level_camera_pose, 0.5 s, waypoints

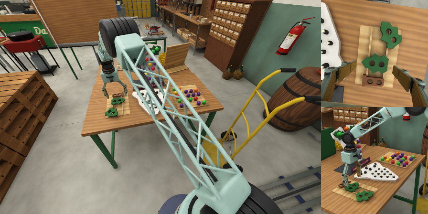R -389 686 844, 0 100 0, -97 0 -23, 141. Camera 1591, 0 70 71, 100 0 0
R403672461500600500403500477141

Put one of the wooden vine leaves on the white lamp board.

R403684461500600500403500475141
